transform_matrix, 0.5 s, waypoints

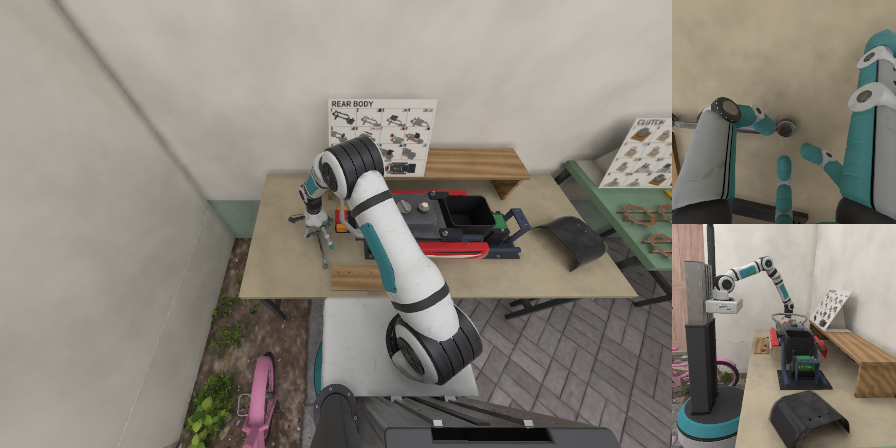R 544 273 31, -5 -3 -100, 79 -61 -2, 40, tips 0 -28 133, 112 -36 130, 16 23 133, -16 23 132, -113 -37 129. Base. Head 0 57. Camera 13 189 906, 54 0 -84, 0 -100 0
matrix: 0.607 0.793 -0.051 0.544 0.793 -0.609 -0.026 0.273 -0.052 -0.024 -0.998 0.031; gripper: 0.040; thumb: 0.000 -0.028 0.133; index: 0.112 -0.036 0.130; middle: 0.016 0.023 0.133; ring: -0.016 0.023 0.132; little: -0.113 -0.037 0.129
base: 0.000 0.000 0.000
head: 0.001 0.996

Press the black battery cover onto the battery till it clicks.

matrix: 0.607 0.793 -0.051 0.544 0.793 -0.609 -0.026 0.272 -0.052 -0.025 -0.998 0.111; gripper: 0.041; index: 0.113 -0.036 0.129; middle: 0.017 0.023 0.133; ring: -0.016 0.022 0.132; little: -0.113 -0.036 0.129
